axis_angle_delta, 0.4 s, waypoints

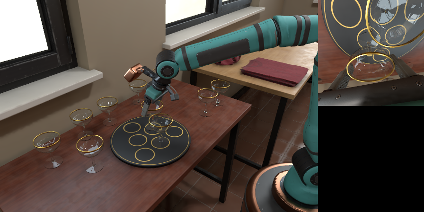R 600 461 881, 33 10 -94, -29 96 0, 91. Camera -98 1020 1428, 65 -56 -52, -66 -75 -1

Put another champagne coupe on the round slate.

position: -0.1 -0.1 -1.7; gripper: 8.4
